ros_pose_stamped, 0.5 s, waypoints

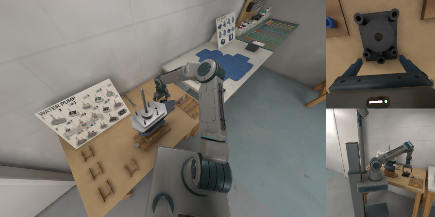R 567 266 25, 0 0 -100, -78 63 0, 110. Base. Head 9 55. Camera -5 161 741, 57 9 -82, 15 -99 0
pose: {position: {x: 0.5674, y: 0.2664, z: 0.0252}, orientation: {x: -0.431, y: 0.902, z: -0.001, w: 0.001}}
gripper: {position: 0.1100}
base: {forward: 0.0000, left: 0.0000, turn_left: 0.000}
head: {pan: 0.153, tilt: 0.958}

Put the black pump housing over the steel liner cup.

pose: {position: {x: 0.5666, y: 0.2667, z: 0.0081}, orientation: {x: -0.432, y: 0.902, z: -0.001, w: 0.002}}
